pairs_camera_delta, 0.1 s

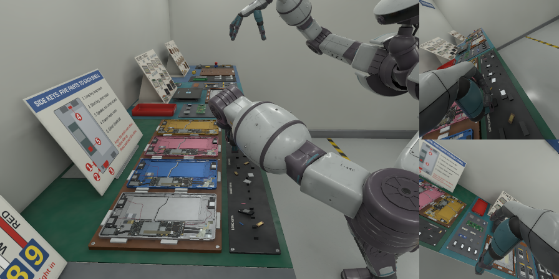R 182 -485 1291, 1 91 41, -100 -3 9, 119, tips 21 -14 152, 30 130 154, 6 130 155. L 87 34 963, 10 86 50, 4 50 -87, 0, tips 24 -48 133, 28 -66 136, 9 -56 79. Base. Camera 444, -1 -91 -41

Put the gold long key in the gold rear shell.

R: position x=+0 y=+0 z=+0 | L: position x=-11 y=-21 z=+49 rotation rx=+0.4 ry=-0.9 rz=-0.4 thumb thumb_x=+1 thumb_y=-6 thumb_z=-3 index index_x=+1 index_y=+6 index_z=-3 middle middle_x=+0 middle_y=+0 middle_z=+0 | base forward=+0 left=+0 turn_left=+0.0
